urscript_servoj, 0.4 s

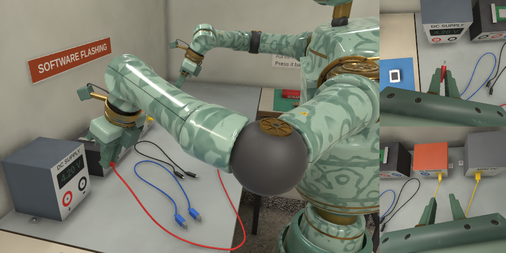R joints 94 47 -77 109 -142 96 21, 578 -189 169, 47 11 -88, 21 -98 -1, 30. L joints 97 66 -79 103 -125 91 -7, 562 347 170, 38 -10 -92, -30 -95 -2, 11. Torso joints 269. Base. Camera 244 851 511, 24 -88 -42, -97 -26 0
servoj([1.6383, 0.8134, -1.3425, 1.9020, -2.4788, 1.6726, 0.3595]) # right
rq_move(186) # right
servoj([1.6901, 1.1604, -1.3808, 1.8056, -2.1868, 1.5822, -0.1216]) # left
rq_move(230) # left
set_torso([0.269])
set_base([0.000, 0.000, 0.0000])

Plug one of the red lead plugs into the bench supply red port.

servoj([1.6412, 0.8135, -1.3418, 1.9027, -2.4778, 1.6751, 0.3586]) # right
servoj([1.5313, 1.0624, -1.4335, 1.6571, -2.3182, 1.3352, 0.2005]) # left
rq_move(255) # left
set_torso([0.268])
set_base([0.000, 0.000, -0.0004])
